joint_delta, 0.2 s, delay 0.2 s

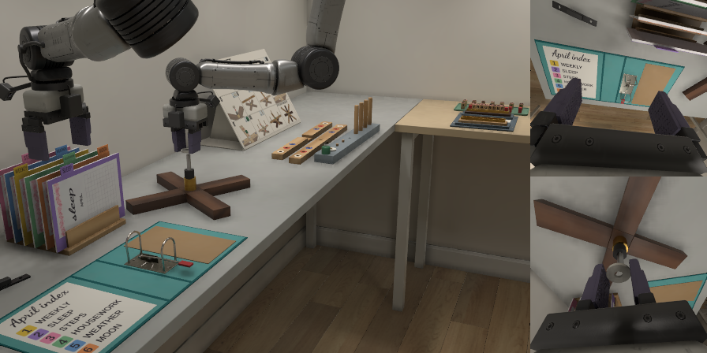R joints 4 -6 -43 89 -1 -96 133, 330 46 132, 0 0 -100, -100 1 0, 31. L joints -12 61 -11 112 54 -81 25, 330 448 239, 0 0 -100, 0 -100 0, 94. Torso joints 752. Base. Camera -456 1215 518, 42 -85 -32, -90 -44 -2

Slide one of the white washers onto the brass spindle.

R498498500477497523501469 B500500500
